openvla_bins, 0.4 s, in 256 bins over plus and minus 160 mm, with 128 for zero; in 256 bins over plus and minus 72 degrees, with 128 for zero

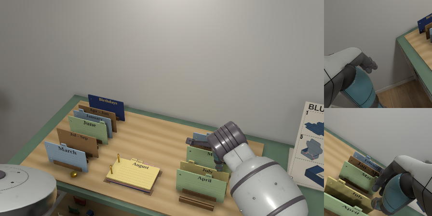R 192 177 1132, 1 75 66, 35 -62 70, 14, tips 21 41 154, 34 75 155, 9 75 155. L -713 -13 1234, 0 80 61, -21 59 -78, 119, tips 21 13 152, 30 -130 154, 6 -130 154. Base. Camera 985, 1 -80 -61

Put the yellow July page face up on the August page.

131 132 130 129 128 128 31 128 128 128 128 128 128 128 128 128 128 128 128 128 128 128 255 128 128 128 128 128 128 128 128 128 128 128 128
